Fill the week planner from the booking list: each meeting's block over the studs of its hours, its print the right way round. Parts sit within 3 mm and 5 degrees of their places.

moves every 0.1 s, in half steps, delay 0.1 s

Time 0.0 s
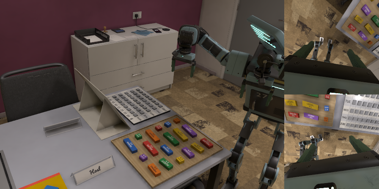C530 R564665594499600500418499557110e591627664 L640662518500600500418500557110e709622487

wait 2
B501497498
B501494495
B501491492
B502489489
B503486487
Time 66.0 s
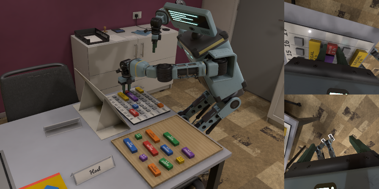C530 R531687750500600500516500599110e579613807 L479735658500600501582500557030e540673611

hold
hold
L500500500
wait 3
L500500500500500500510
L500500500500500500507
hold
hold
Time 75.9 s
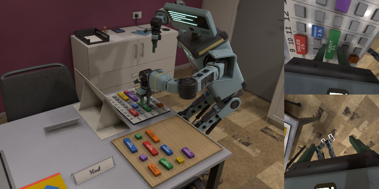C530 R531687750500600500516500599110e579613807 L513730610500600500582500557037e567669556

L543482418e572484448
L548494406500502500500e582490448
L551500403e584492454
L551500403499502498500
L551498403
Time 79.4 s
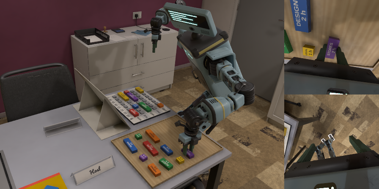C530 R531687750500600500516500599110e579613807 L567737506500600500586500551030e635663536

L500496500
L500480500
L498462504
L486450517500498500500
L470450536
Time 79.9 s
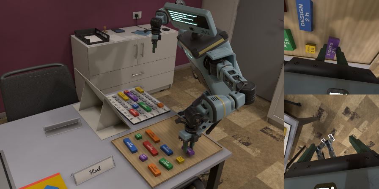C530 R531687750500600500516500599110e579613807 L566730507500600500586500551030e636662536

L450466559
L435484578
L429496586500498500500
L430500587
L429500589500498500500
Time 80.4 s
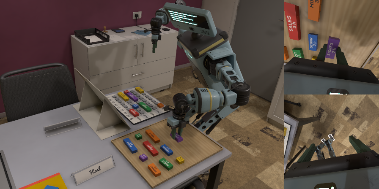C530 R531687750500600500516500599110e579613807 L551725525500600500585500552030e629663535

L430500587
L429502586e425506505
L430502587501498502500
L430498587
L430500587
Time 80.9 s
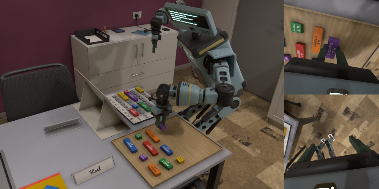C530 R531687750500600500516500599110e579613807 L531725550500600500585500553030e610666536

L429500586500498500500
L430502587e413506531
L430502587e411504538
L432500586501498502500e415506542
L432500586e416506549
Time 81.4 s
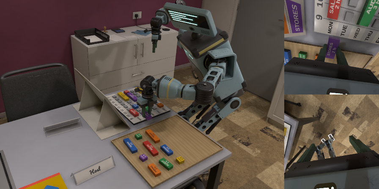C530 R531687750500600500516500599110e579613807 L510725576500600500584500555030e581669546

L430500584e418504555
L429500586500498500500
L430500587
L430498587
L432502586
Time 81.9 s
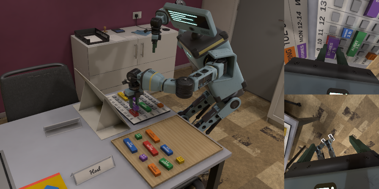C530 R531687750500600500516500599110e579613807 L493725598501600500583499556030e563670560

L438506578500498503500
L447510564e454500572
L461516547e469502556
L477520528e479504537
L491516511
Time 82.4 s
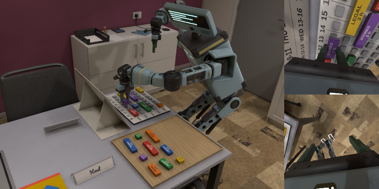C530 R531687750500600500516500599110e579613807 L478728616500600500582500557030e548672582

hold
L500498500
hold
L500502500
L500512500499498498500
L501522502
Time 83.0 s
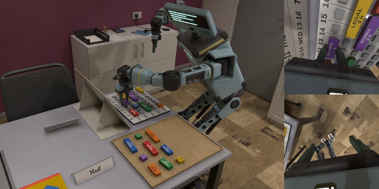C530 R531687750500600500516500599110e579613807 L478729616500600500582500557030e548672583

L501522502
L502518499
L502516499
L500514500
L500510500
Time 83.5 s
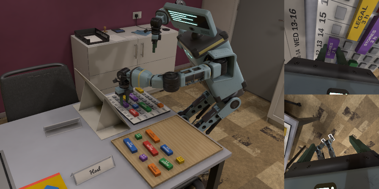C530 R531687750500600500516500599110e579613807 L478734616500600500582500557030e547674584

hold
hold
L500504500500500500510
L500504500500500500507
hold
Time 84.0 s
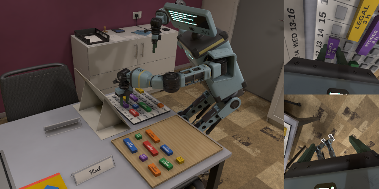C530 R531687750500600500516500599110e579613807 L478735616500600500582500557037e548675584

hold
L500488500
L500470500
L505460488
L517458467500502500500
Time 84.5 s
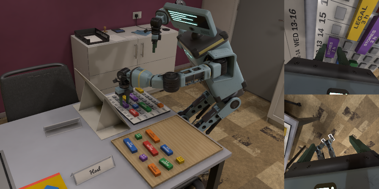C530 R531687750500600500516500599110e579613807 L478732616500600500582500557037e548674583

L531468444500502500511
L542482424500502500500
L549494413502504499500e551490424
L552498410502504499500
L552498410
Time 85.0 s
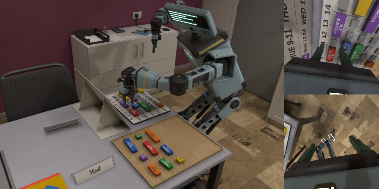C530 R531687750500600500516500599110e579613807 L487726600500600500583500555048e557670567

L552500410500502500500
L552500407499504498500
L552502410
L550502411500502500500e564492455
L550500409500504500500e561488460
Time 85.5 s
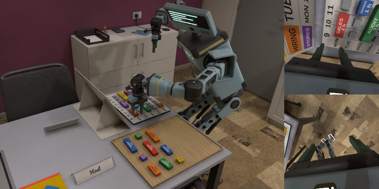C530 R531687750500600500516500599110e579613807 L501726575500600500585500553048e575670550

L552498410
L552500410502502499500
L549502413502502499500
L546504418500502500500
L537512433
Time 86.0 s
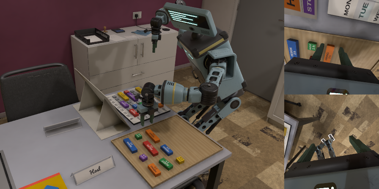C530 R531687750500600500516500599110e579613807 L515726550500600501586500551048e592669541

L527522452499502498500
L518520471
L508510488
L500502497
hold
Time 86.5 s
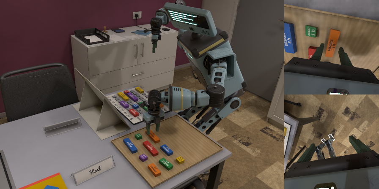C530 R531687750500600500516500599110e579613807 L522730538500600500587500550048e599669539

hold
L500514500
L500528500
L500532500
L500530500
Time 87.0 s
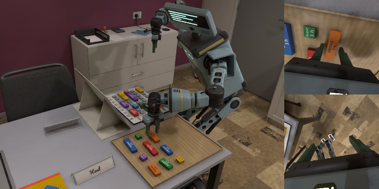C530 R531687750500600500516500599110e579613807 L522733538500600500587500550048e598670539

L500518500
hold
hold
L501500502500500500472
hold
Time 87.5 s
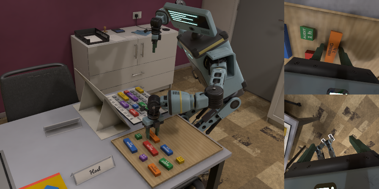C530 R531687750500600500516500599110e579613807 L522737538500600500587500550047e598672539

hold
hold
L500496500e502490499
L499480498
L498462501
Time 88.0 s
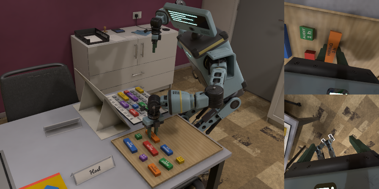C530 R531687750500600500516500599110e579613807 L522735538500600500587500550030e598670539

L498452523
L497452545500498500500
L493466572
L493484596500498500500
L494494606500496500500
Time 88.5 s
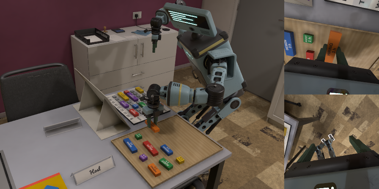C530 R531687750500600500516500599110e579613807 L521725553500600499586500551030e597668539

L494498606e469498511
L494500606502498499500
L492500607
L494502606501498502500
L494500606501496502500
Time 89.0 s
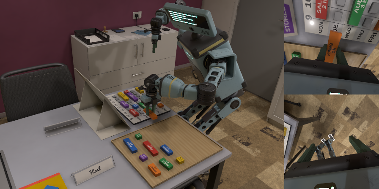C530 R531687750500600500516500599110e579613807 L519725583500600500585500553030e586670544

L494498606e441502533
L492500607502498499500
L492500607500498500500
L494502606500498500500
L495504595500496500500
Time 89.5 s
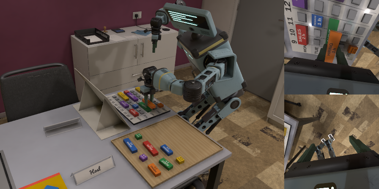C530 R531687750500600500516500599110e579613807 L518725612500600499583500555030e569672555

L496510581e453508546
L496516556e469506532
L498520534
L500514516
hold
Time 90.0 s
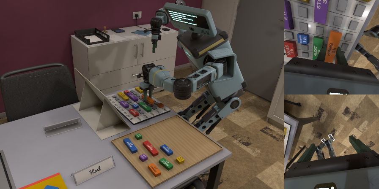C530 R531687750500600500516500599110e579613807 L517729626500600500582500557030e561674563

L500500500
hold
L500502500
L499512498500498500500
L499524498
L500524500
L500518500
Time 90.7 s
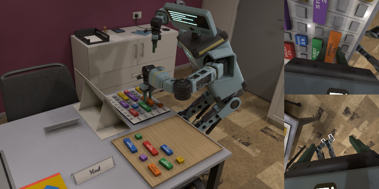C530 R531687750500600500516500599110e579613807 L517732626500600500582500557030e561675563

L500516500
L500516500
hold
hold
L500500500
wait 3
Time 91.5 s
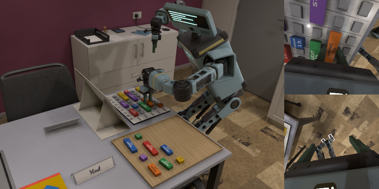C530 R531687750500600500516500599110e579613807 L517735626500600500582500557030e561677563

L500500500500500500510
L500500500500500500507
hold
hold
hold
L500486500
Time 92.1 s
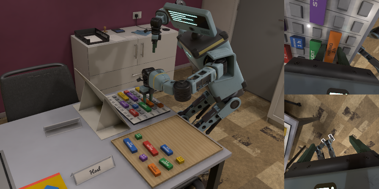C530 R531687750500600500516500599110e579613807 L517735626500600500582500557037e561677563

L499468498
L503458479
L508458454500498500511
L515470426
L520486404
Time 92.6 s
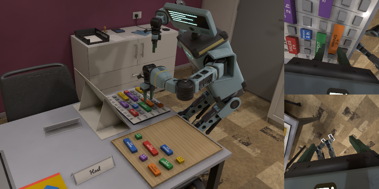C530 R531687750500600500516500599110e579613807 L518726619500600500582500558046e564674560

L522498394e574486441
L520500395
L520500392500498500500
L522500391
L520500392
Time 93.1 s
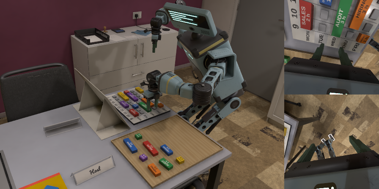C530 R531687750500600500516500599110e579613807 L524725587500600500581500559048e588670543

L520500392499498498500
L522500394
L522500394e558486481
L522500394500498500500e549488486
L520500392e546490489
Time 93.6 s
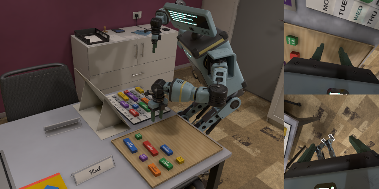C530 R531687750500600500516500599110e579613807 L529725560500600500580500559048e602668538

L520500392
L522500394
L522500394
L520500392497498500500
L520502398
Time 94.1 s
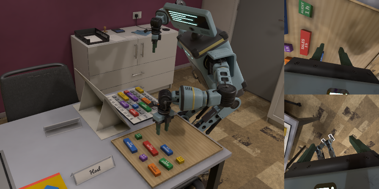C530 R531687750500600500516500599110e579613807 L536725527500600500580500560048e612666536

L519506406500498500500
L515514426
L511522448
L505518472
L501508492
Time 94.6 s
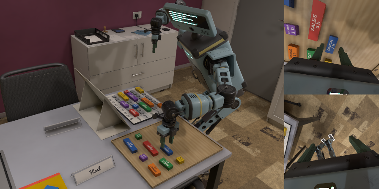C530 R531687750500600500516500599110e579613807 L539729510500600501579499561048e612667536

hold
hold
hold
hold
L501516502500508500500
L501532502500514500500
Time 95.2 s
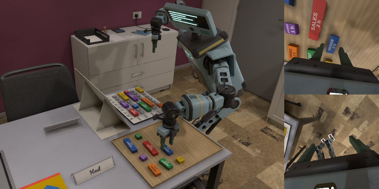C530 R531687750500600500516500599110e579613807 L539730510500600500580500560048e611668536

L501536502500510500500e498502501
L501530502
L500516500
hold
hold
